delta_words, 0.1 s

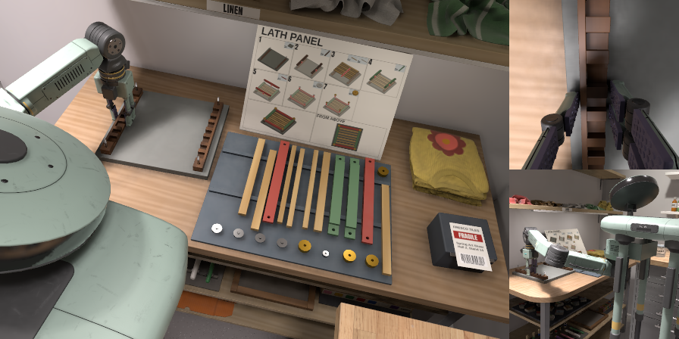R -306 841 854, 0 100 0, 99 0 -16, 33. Base. Camera 1682, 6 77 63, 100 -8 0

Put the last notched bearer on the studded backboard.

R right 0 open 8 B500500500
